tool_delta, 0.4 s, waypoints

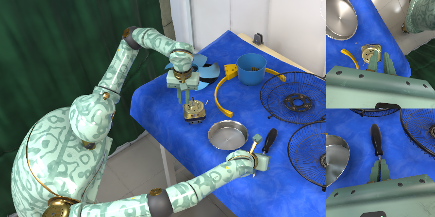R 209 1231 964, 46 64 62, 86 -14 -49, 5. L -51 1098 1153, -5 100 -4, -98 -4 21, 16. Camera 1253, -8 70 71, 99 12 0

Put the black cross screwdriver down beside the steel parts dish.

R500500500500500500495 L495501559503494556500
